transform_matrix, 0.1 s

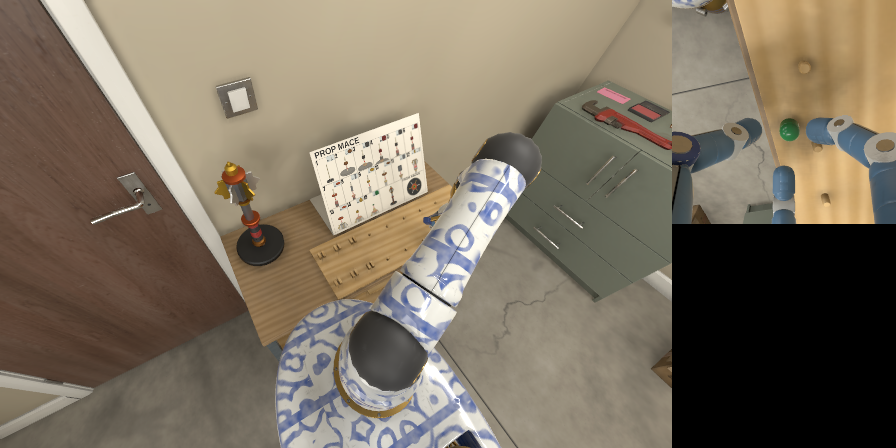R 312 -458 47, 0 0 -100, 75 -66 0, 39, tips 0 -27 147, 24 14 147, -24 14 146. Base. Head -29 54. Camera 3 116 868, 51 -28 -81, -48 -88 0
matrix: 0.662 0.750 0.003 0.312 0.750 -0.662 0.000 -0.458 0.002 0.002 -1.000 0.047; gripper: 0.039; thumb: 0.000 -0.027 0.147; index: 0.024 0.014 0.147; middle: -0.024 0.014 0.146
base: 0.000 0.000 0.000
head: -0.499 0.948

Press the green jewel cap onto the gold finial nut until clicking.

matrix: 0.662 0.750 0.003 0.318 0.750 -0.662 -0.002 -0.461 0.000 0.004 -1.000 0.029; gripper: 0.031; thumb: 0.000 -0.022 0.147; index: 0.020 0.012 0.147; middle: -0.021 0.012 0.146
head: -0.498 0.946
